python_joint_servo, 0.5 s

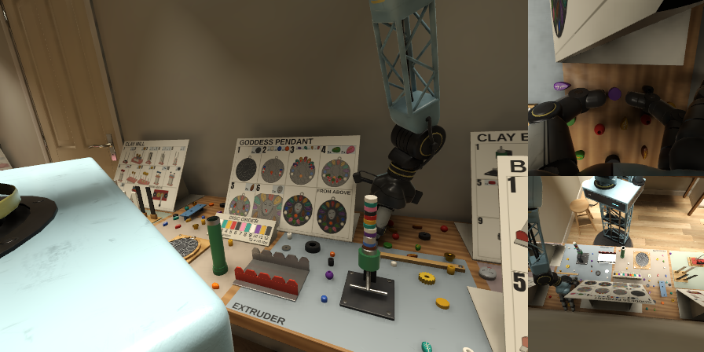R joints -6 59 0 90 35 36 -47, 772 160 787, -3 32 -95, 92 39 10, 27, tips 0 -26 157, 30 125 157, 0 24 160, -30 125 157. Torso joints 565. Camera 153 -163 1141, 59 77 -26, 78 -62 -8
arm.servo_j([-0.101, 1.034, -0.007, 1.570, 0.602, 0.625, -0.827])
arm.gripper.move(0.027)
arm.move_thumb(0.000, -0.026, 0.157)
arm.move_index(0.030, 0.125, 0.157)
arm.move_middle(0.000, 0.024, 0.160)
arm.move_ring(-0.030, 0.125, 0.157)
torso.move(0.565)

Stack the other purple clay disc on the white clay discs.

arm.servo_j([-0.100, 1.034, -0.005, 1.571, 0.603, 0.623, -0.828])
arm.gripper.move(0.017)
arm.move_thumb(0.000, -0.021, 0.158)
arm.move_middle(0.000, 0.019, 0.160)
arm.move_ring(-0.030, 0.124, 0.157)
